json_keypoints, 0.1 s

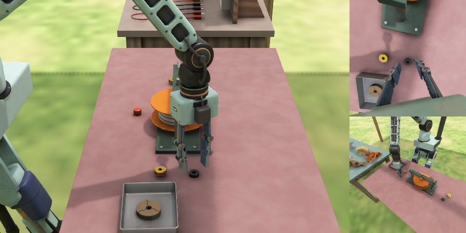R 523 23 45, 1 0 -100, 86 51 1, 46. Base. Camera 570 -1074 805, -7 86 -50, 100 8 -1
{"arm": {"points": [521.4, 23.0, 164.8, 494.0, 6.0, 44.6, 551.3, 39.6, 45.1]}, "base": [0.0, 0.0, 0.000]}

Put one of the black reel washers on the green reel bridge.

{"arm": {"points": [521.2, 23.4, 162.7, 494.1, 6.2, 42.5, 551.4, 39.7, 43.1]}, "base": [-0.1, -0.1, 0.000]}
